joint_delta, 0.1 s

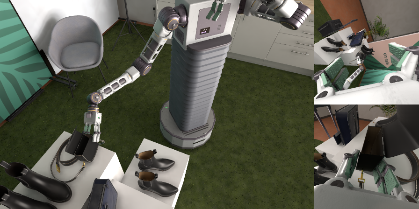R joints -6 27 61 75 -118 51 -37, 394 -881 56, 80 -35 -50, -50 -84 -22, 49. L joints 97 9 -52 125 -118 84 147, 329 -192 623, 51 -75 -41, 23 -35 91, 112. Torso joints 509. Camera 1056 -718 1021, -60 22 -77, 36 93 -2

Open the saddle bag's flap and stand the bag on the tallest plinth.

R500500500501499501502511
